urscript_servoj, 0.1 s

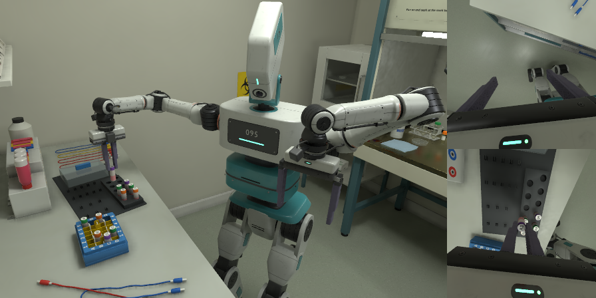R joints 78 95 -68 100 -87 99 -67, 338 -547 164, 0 0 -100, -95 31 0, 20. L joints -15 128 36 119 -50 85 -135, 342 278 280, 0 0 -100, 0 -100 0, 128. Torso joints 338. Base. Camera 1074 496 781, -76 -50 -41, -56 83 2
servoj([1.3627, 1.6621, -1.1911, 1.7383, -1.5234, 1.7361, -1.1758]) # right
rq_move(215) # right
servoj([-0.2600, 2.2405, 0.6220, 2.0818, -0.8772, 1.4802, -2.3633]) # left
rq_move(0) # left
set_torso([0.338])
set_base([0.000, 0.000, 0.0000])

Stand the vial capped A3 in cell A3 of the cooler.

servoj([1.3658, 1.5188, -1.1569, 1.7313, -1.5485, 1.7769, -1.0296]) # right
rq_move(254) # right
set_base([0.000, 0.000, 0.0003])
